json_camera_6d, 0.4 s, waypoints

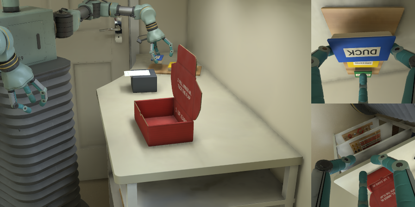R -377 0 1292, 26 72 64, 55 -66 52, 35, tips 0 -26 146, 22 13 146, -22 12 146. L 37 -246 2177, 34 89 29, -32 -18 93, 94, tips 0 61 146, 51 -35 147, -37 -21 147. Base. Camera 641, 0 -93 -37
{"right": {"position": [-0.377, 0.000, 1.292], "rotation": [-0.796, -0.217, 0.566, 0.547, -0.660, 0.516], "gripper": 0.035, "thumb": [0.000, -0.026, 0.146], "index": [0.022, 0.013, 0.146], "middle": [-0.022, 0.012, 0.146]}, "left": {"position": [0.037, -0.246, 2.177], "rotation": [-0.884, 0.411, -0.223, -0.319, -0.181, 0.930], "gripper": 0.094, "thumb": [0.000, 0.061, 0.146], "index": [0.051, -0.035, 0.147], "middle": [-0.037, -0.021, 0.147]}, "base": [0.000, 0.000, 0.000]}

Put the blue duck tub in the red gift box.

{"right": {"position": [-0.377, 0.000, 1.292], "rotation": [-0.796, -0.217, 0.566, 0.546, -0.660, 0.516], "gripper": 0.035, "thumb": [0.000, -0.026, 0.146], "index": [0.022, 0.012, 0.147], "middle": [-0.022, 0.012, 0.146]}, "left": {"position": [0.019, -0.263, 2.084], "rotation": [-0.929, 0.358, -0.094, -0.173, -0.196, 0.965], "gripper": 0.090, "thumb": [0.000, 0.058, 0.146], "index": [0.051, -0.027, 0.147], "middle": [-0.050, -0.029, 0.147]}, "base": [0.000, 0.000, 0.000]}
